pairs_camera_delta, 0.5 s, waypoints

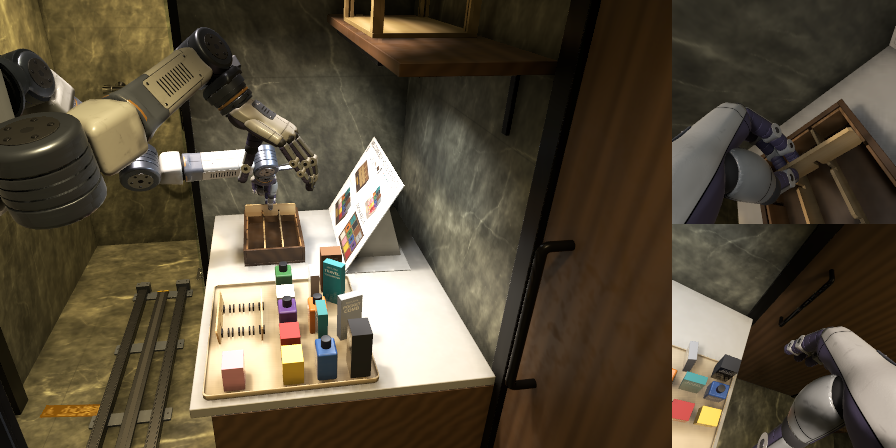R -101 -79 846, -1 88 47, 100 5 -6, 96, tips 15 -12 123, 21 106 124, 4 106 125, -13 107 122, -28 104 102. L -205 -61 1543, -4 86 52, 15 52 -84, 0, tips 15 -40 124, 24 -55 125, 6 -55 125, -10 -41 59, -22 -41 54. Base. Camera 772, 1 -88 -47

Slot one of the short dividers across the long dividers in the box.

R: position x=+0 y=+0 z=+0 | L: position x=+2 y=+3 z=+2 rotation rx=-2.0 ry=-1.6 rz=+1.0 grip=-1 thumb thumb_x=+0 thumb_y=-6 thumb_z=-2 index index_x=-1 index_y=+3 index_z=-1 middle middle_x=-1 middle_y=+3 middle_z=-2 ring ring_x=+0 ring_y=+1 ring_z=+1 little little_x=+0 little_y=+0 little_z=+0
